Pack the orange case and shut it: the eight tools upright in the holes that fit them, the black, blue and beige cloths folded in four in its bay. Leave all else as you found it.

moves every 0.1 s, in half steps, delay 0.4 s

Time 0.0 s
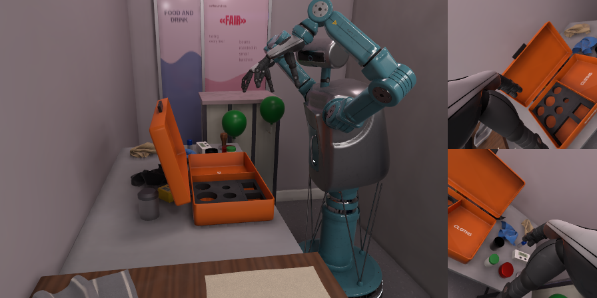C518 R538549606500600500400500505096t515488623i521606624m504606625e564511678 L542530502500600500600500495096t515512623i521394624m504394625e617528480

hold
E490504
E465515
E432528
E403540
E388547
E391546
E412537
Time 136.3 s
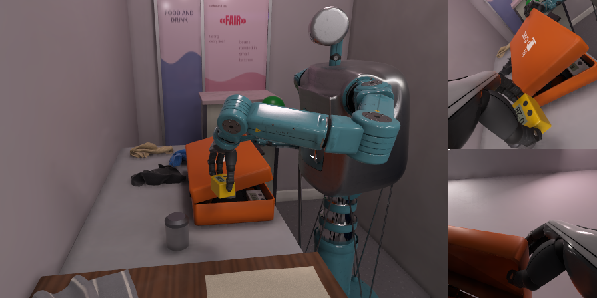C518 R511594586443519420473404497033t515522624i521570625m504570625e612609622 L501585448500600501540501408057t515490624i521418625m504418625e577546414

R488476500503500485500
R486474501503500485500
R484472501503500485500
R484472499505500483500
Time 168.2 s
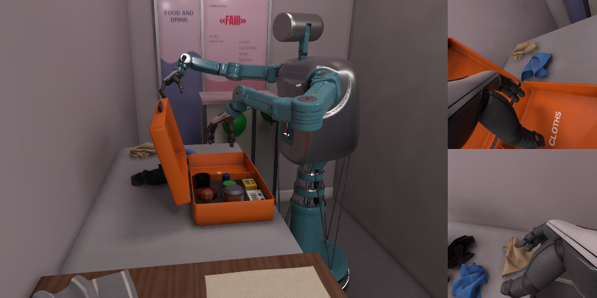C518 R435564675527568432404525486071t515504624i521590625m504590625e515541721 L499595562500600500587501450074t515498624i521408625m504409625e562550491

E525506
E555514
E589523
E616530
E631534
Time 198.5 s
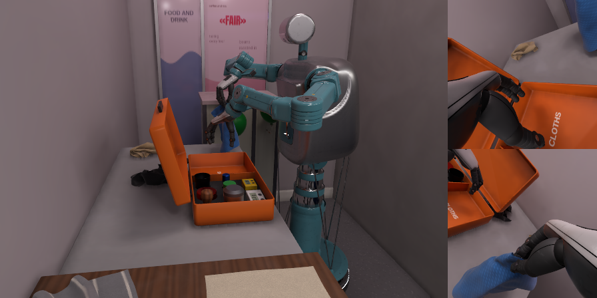C518 R502572635500600500409500459000t515537626i522552626m504551627e513538716 L499595563500600500587501450074t515498624i521408625m504409625e562550491

R452528492500504500500
R452528490500504502500
R454530492500504502500
R454532492e496510492
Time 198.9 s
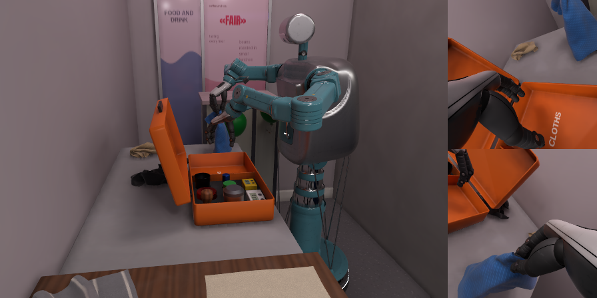C518 R493579633500600500407500463000t515537626i522552626m504551627e512543715 L499594563500600500587501450074t515498624i521408625m504409625e562550491

R456534492
R456536492500502500500
R458538492
R458536492498502502500
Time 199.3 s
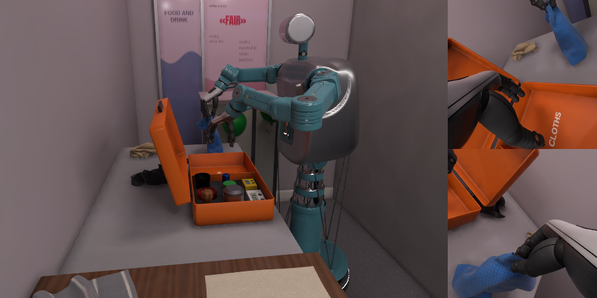C518 R483585632500600500406500466000t515537626i522552626m504551627e511547713 L499595563500600500587501450074t515498624i521408625m504409625e562550491

R458536492498502502500
R456536494
R458538494500502500500
R460538492
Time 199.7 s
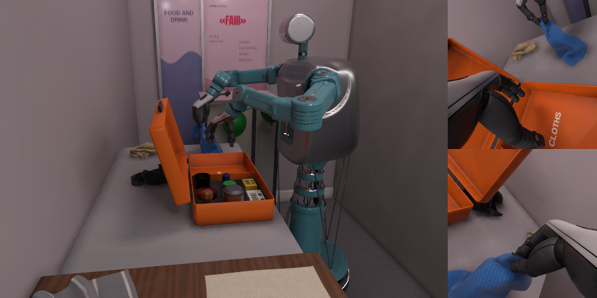C518 R474593630501600501406501467000t515537626i522552626m504551627e510550710 L499594563500600500587501450074t515498624i521408625m504409625e562550491

R462540494
R466544494e496514482
R466544496e496514482
R466544496e498516480
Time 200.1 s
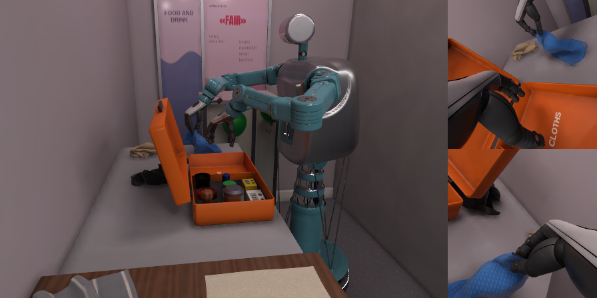C518 R464601628500600500405500468000t515537626i522552626m504551627e509554707 L499594563500600500587501450074t515498624i521408625m504409625e562550491

R468544496
R470540494
R474536496
R478530498
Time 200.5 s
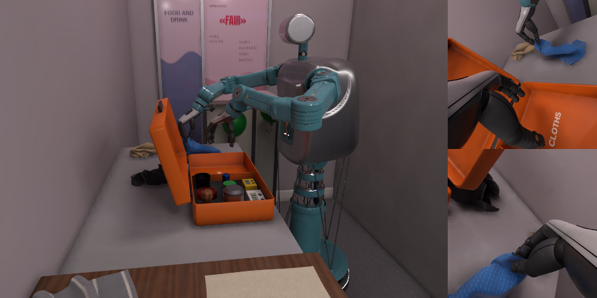C518 R457610627500600500405500468000t515537626i522552626m504551627e508557703 L499595563500600500587501450074t515498624i521408625m504409625e562550491

R482522498500502502500
R488516498
R494510498
hold
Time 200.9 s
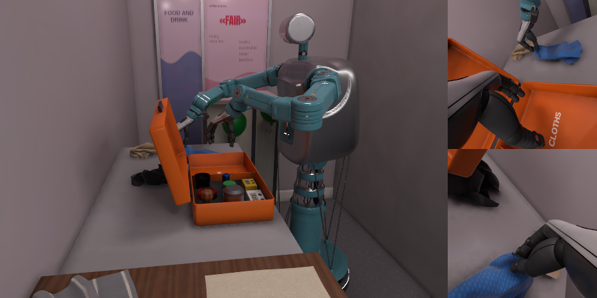C518 R450619626501600500405501468000t515537626i522552626m504551627e508561698 L499595563500600500587501450074t515498624i521408625m504409625e562550491

hold
hold
hold
hold
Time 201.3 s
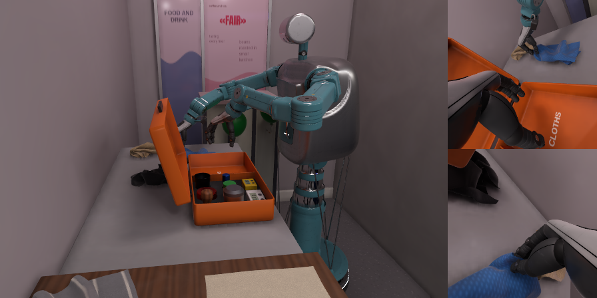C518 R447623626500600500405500469000t515537626i522552626m504551627e508563696 L499595563500600500587501450074t515498624i521408625m504409625e562550491

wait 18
Rt501514496 Lt500496500i500503500m500503500
Rt501508497i499498499m500500498 Lt500491500i500508500m500508500
Rt500495499i500510500m499512500 Lt500487500i500512500m500512500
Rt500486499i499513499m500516499 Lt500488500i500512500m500512500
Rt500484499i500518500m500518499 Lt500489500i500512500m500512500
Ri500513500 Lt500490500i500512500m500512500
Rt500495500i500507500 Lt500492500i500505500m500505500
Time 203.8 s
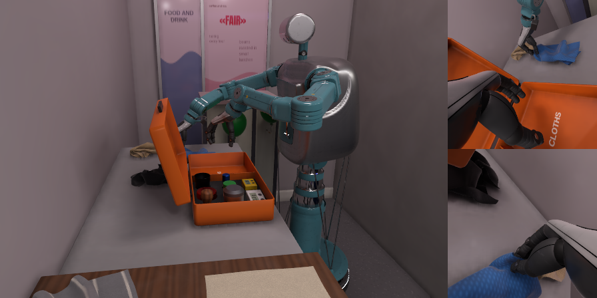C518 R447623626500600500405500469000t515537626i521553626m504552627e508563696 L499594563500600500587501450064t515493624i521413625m504413625e562550491

Lt500498500i500505500m500504500
Lt500497500i500502500m500502500
Li500504499
Lt500499500i500501500
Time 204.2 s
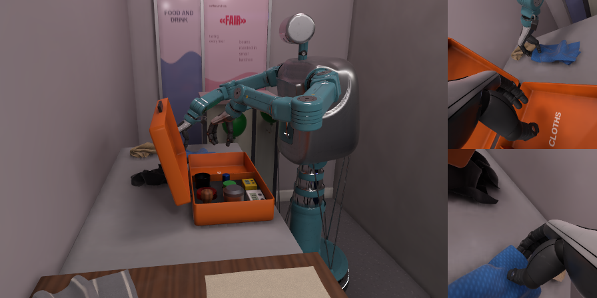C518 R447623626500600500405500469033t515523624i521571626m504570625e508563696 L499594563500600500587501450036t515479624i521429626m504429625e562550491

Lt500499500
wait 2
R498496500
R496480502 L500498506
R492460502 L498496514
R494448512500496500500 L496496526500504500500
R498444522500488500500 L494498538500510500500
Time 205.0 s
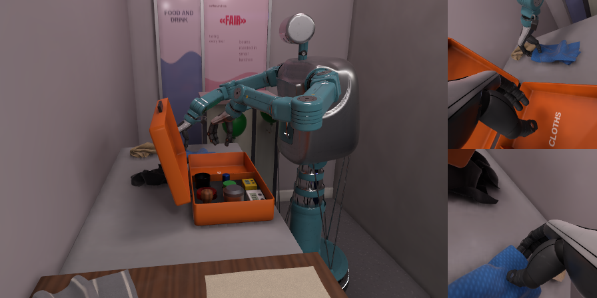C518 R447623626500600500405500469034t515522625i521571626m504571625e508563696 L499594563500600500587501450029t515476624i521432626m504431625e562550491

R506452540500478500500e508466552 L492502552500520500500
R512462556500470500500 L488504564500528500500
R518470564500468498500 L488506574500532500500
R520472566500466498500 L488508576500532500500
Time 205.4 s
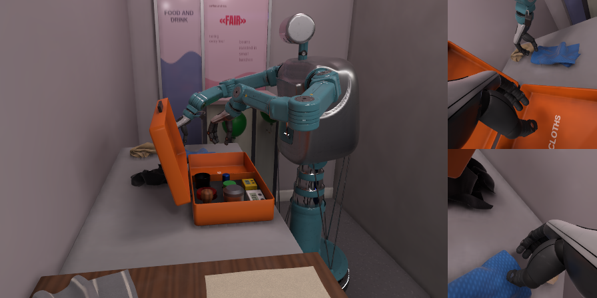C518 R446615627499600500405500468034t515522625i521571626m504571625e507559697 L498594566500600501586501449029t515476624i521432626m504431625e560550492

R520474566500466500500 L488510576500532500500
R520476566500466500500 L488512578500532500500
R522484564500466498500 L488518582500530500500e448508558
R524488560500466498500 L488524584500528500500e450508562
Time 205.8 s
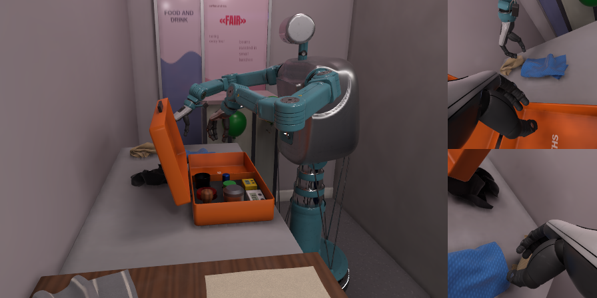C518 R449607638499600500413500450034t515522625i521571626m504572625e511553710 L496595579500600500575500434029t515476624i521432626m504431625e550552499

R526494558500468498500 L488528586500526500500
R528498558500468500500 L488530588500526502500
R528498558500466500500 L488532588500526502500
R528498556500466498500 L488532588502526500500
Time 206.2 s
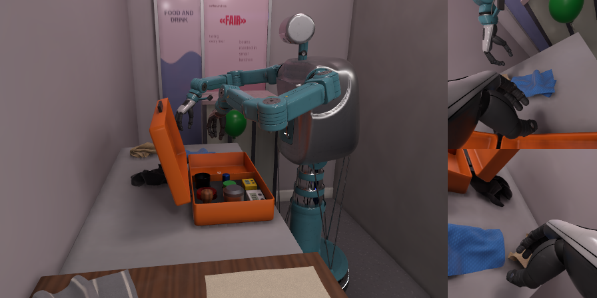C518 R453602651499600500429500430034t515522625i521571626m504572625e518550723 L494598596500600500558500419029t515476624i521432626m504431625e538555511

R526498554500468498500 L488534588502526500500
R526500552502468500500 L488536584500526502500
R522500546502472500500 L492544570500520502500
R518502536500476500500 L494552554502512500500
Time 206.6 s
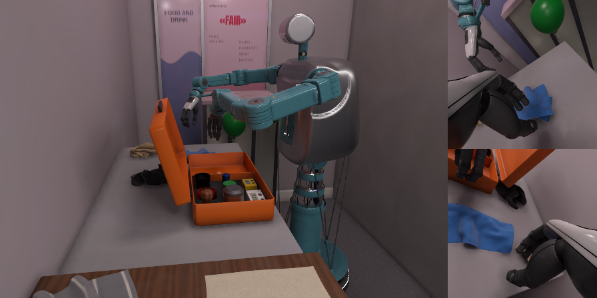C518 R459601664499600500448499415034t515522625i521571626m504572625e525550731 L491604614500600499541499409029t515476624i521432626m504431625e529558527

R514504524500482500500 L494556534
R510504516500488500500 L496554522500502502500
R508504510502492498500 L498546514e504514520
R506504506502494498500 L498534510
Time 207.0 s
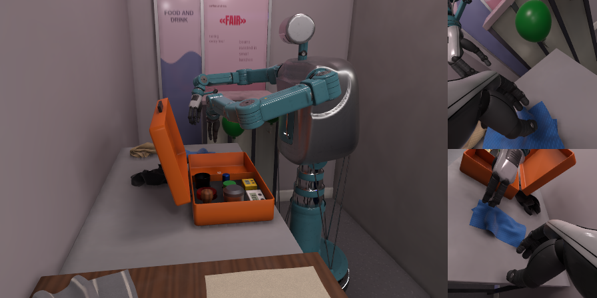C518 R465600675500600500468500405034t515522625i521571626m504572625e530550736 L489612632500600500524499403029t515475624i521432626m504431625e525563544

R502502504 L498518504
L500506502
R500500500
hold
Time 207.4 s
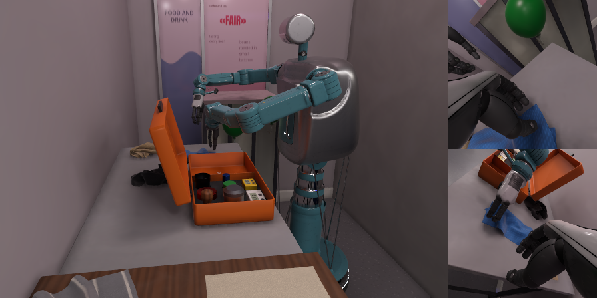C518 R467601679500600500478500402034t515522625i521571626m504572625e532550737 L488623638500600500521500402029t515475624i521432626m504431625e525568552

L500502500
L500512498
L500522496
L500516498
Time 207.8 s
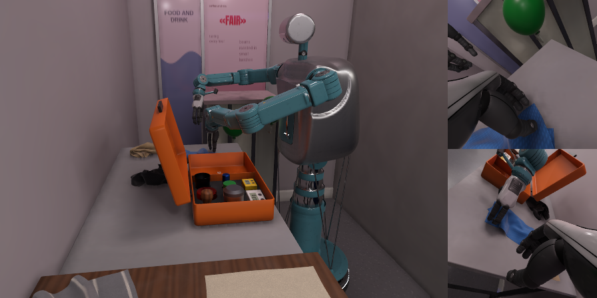C518 R467601679500600500480500402034t515522625i521571626m504572625e532550737 L488626638500600500521500402029t515475624i521432626m504431625e526569553

hold
L500500500
hold
hold
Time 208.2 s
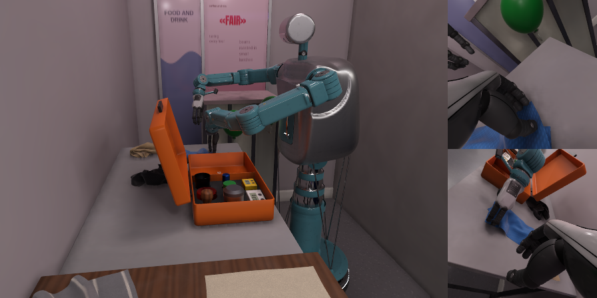C518 R467601679500600500480500402034t515522625i521571626m504572625e532550737 L488629638500600500521500402029t515475624i521432626m504431625e526570553

L500504500
L500506500
L500506500
L500506500
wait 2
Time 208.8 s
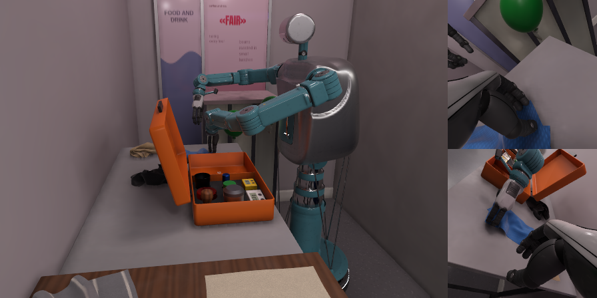C518 R467601679500600500480500402034t515522625i521571626m504572625e532550737 L488629638500600500521500402029t515475624i521432626m504431625e526570553

hold
Lt500495500i500505500m500505500
hold
Lt500495500i500506500m500505500
Lt500495500i500506500m500505500
Lt500495500i500506500m500505500
Lt500495500i500506500m500505500
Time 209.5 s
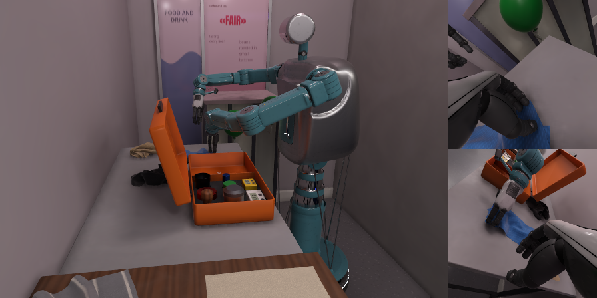C518 R468601679500600500480500402034t515522625i521571626m504572625e532550737 L488629638500600500521500402026t515474624i521434626m504433625e526571553

Lt500495500i500506500m500505500
L500504500t500494500i500506500m500505500
Lt500494500i500507500m500505500
Lt500494500i500507499m500506500
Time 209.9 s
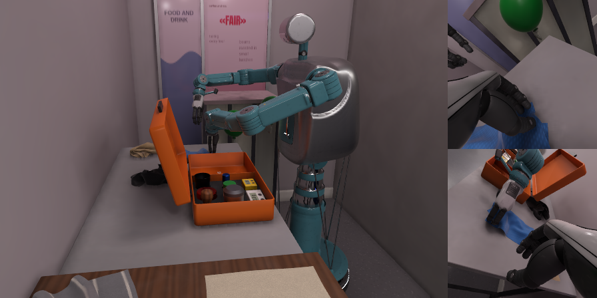C518 R468601679500600500480500402034t515522625i521571626m504572625e532550737 L488629638500600500521500402015t515470625i521441626m504440625e526570553

L500506500t500494500i500507499m500506500
Lt500493500m500506500
Lt500492499m500505499
Lt501494498i499502499m500501499
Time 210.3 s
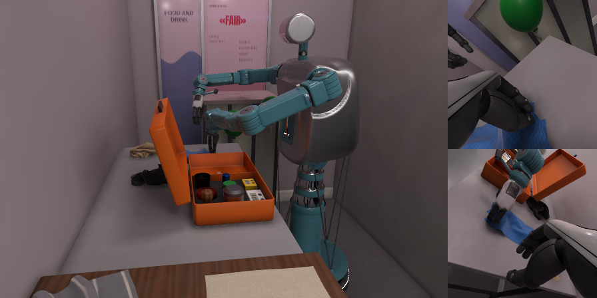C518 R468601679500600500480500402034t515522625i521571626m504572625e532550737 L488629638500600500521500402003t515464625i522447626m504446626e526570553

Lt501490496i499505498m500502498
L502504500t502490496i499506498m500502498
L502504500
L500504500
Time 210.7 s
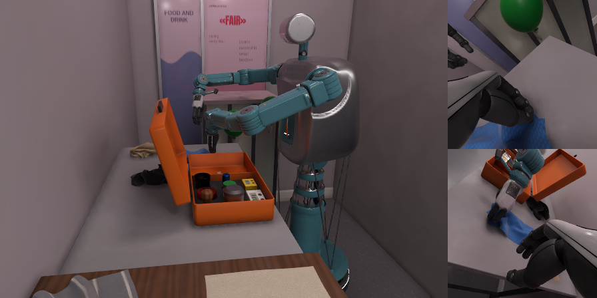C518 R468601679500600500480500402034t515522625i521571626m504572625e532550737 L488629638500600500521500402000t514460625i522451625m504452626e526570553

hold
L500506500
hold
hold
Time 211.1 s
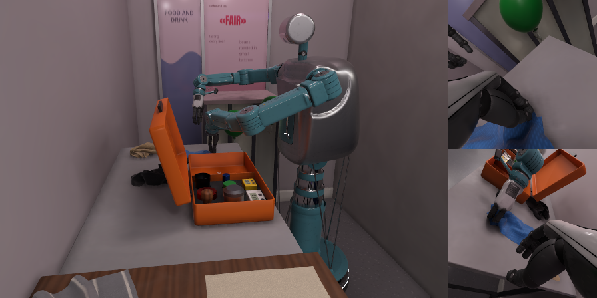C518 R468601679500600500480500402034t515522625i521571626m504572625e532550737 L488629638500600500521500402000t514458624i522451625m504452624e526571553

hold
hold
L500504498
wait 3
Lt502496499i499503499m500498501
L500500500t502511501i500487502m500487502
L500498500t502527502i502471502m499468503
L500496500t502531501i500468501m500468502
L500494498t501531499i499475499m501479499
L500492500i498482496m501485496
L498490500t500507499i499493498m501494498
L500490500t499500500m500497500
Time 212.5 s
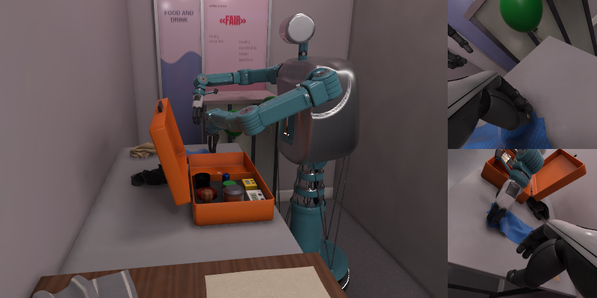C518 R467601679500600500480500402034t515522625i521571626m504572625e532550737 L488629638500600500521500402010t515466625i522442628m504439627e526571553

L500492498t499497500
L500494494
L502498492
L502500492
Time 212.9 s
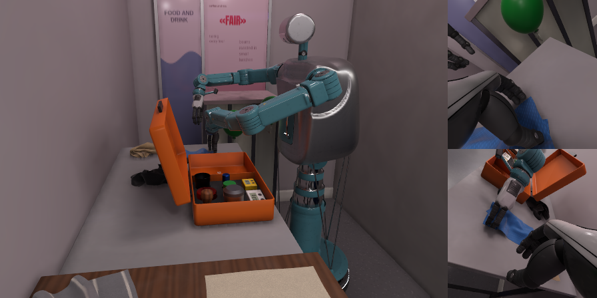C518 R467601679500600500480500402034t515522625i521571626m504572625e532550737 L488627638500600500521500402066t516495624i521414625m504414624e526570553

L500500492
L500500494
L502500496
L502500496
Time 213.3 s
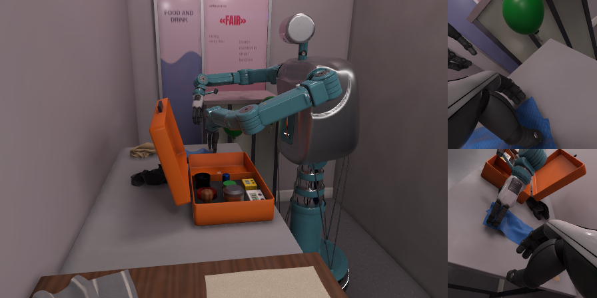C518 R467601679500600500480500402034t515522625i521571626m504572625e532550737 L488626637500600500521500402063t515492624i521414625m504415626e526569551

L500500496
L500500496
hold
hold
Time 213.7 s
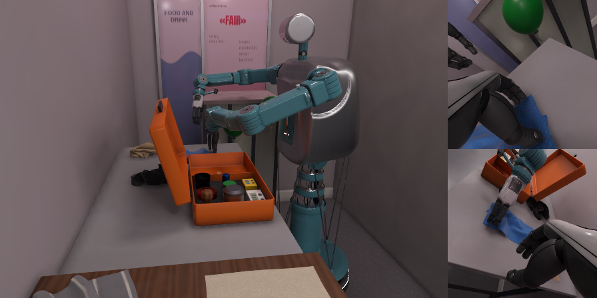C518 R467601679500600500480500402034t515522625i521571626m504572625e532550737 L488626636500600500521500402063t515492624i521414625m504415626e526569550

hold
hold
hold
L502510508
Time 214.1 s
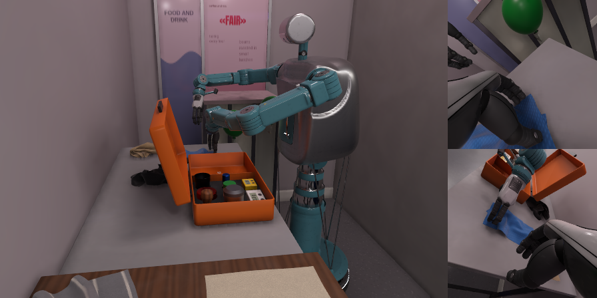C518 R467601679500600500480500402034t515522625i521571626m504572625e532550737 L488626635500600500521500402063t515492624i521414625m504415626e526569549

L504518512
L504514510
hold
hold
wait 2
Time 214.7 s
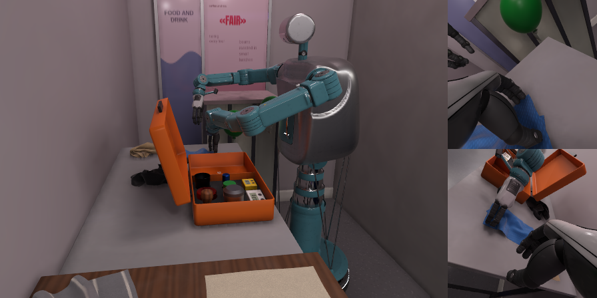C518 R467601679500600500480500402034t515522625i521571626m504572625e532550737 L489628636500600500521500402063t515492624i521414625m504415626e527570551

L500502500
L500506500
L500506500
L500506500
L500506500
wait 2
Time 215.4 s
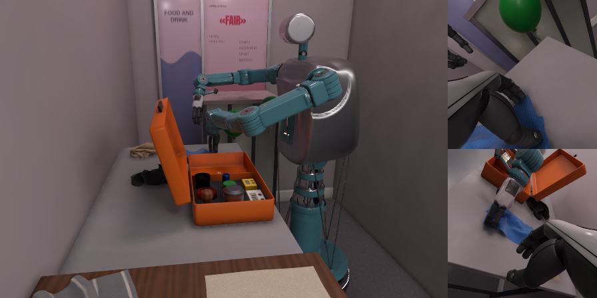C518 R467601679500600500480500402034t515522625i521571626m504572625e532550737 L489629637500600500521500402063t515492624i521414625m504415626e527571551

Lt501499500
L500506498t500494500i500506500m500505500
L502506496
L502506492m500505500
L502506492t500495500i500505500m500505500
L502506492t501495500i500505500m500505500
L502504494i500505500m500505500
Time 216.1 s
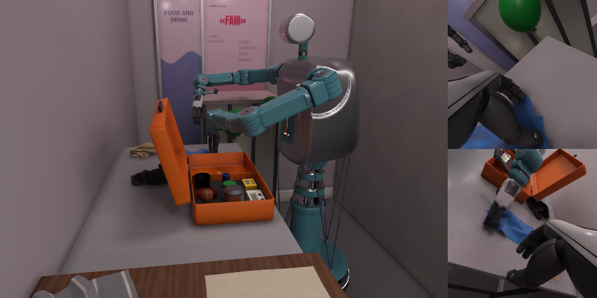C518 R468601679500600500480500402034t515522625i521571626m504572625e532550737 L489629637500600500521500402062t515492624i521415625m504415625e527571551

L502506494t500496500i500505500m500505500
L502506492t500496500i500505500m500505500
L502504492t500496500i500504500m500505500
L502506492t501496500i500504500m500505500
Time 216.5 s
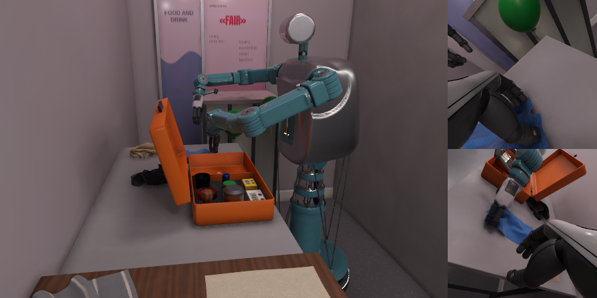C518 R468601679500600500480500402034t515522625i521571626m504572625e532550737 L489629636500600500521500402049t515486624i521422625m504422625e527571550

L502506492t501496500i500504500m500505500
L502506492i500504500m500505500
L502506494t500497501i500504500m500505500
L502506494t500498501i500504500m500505500
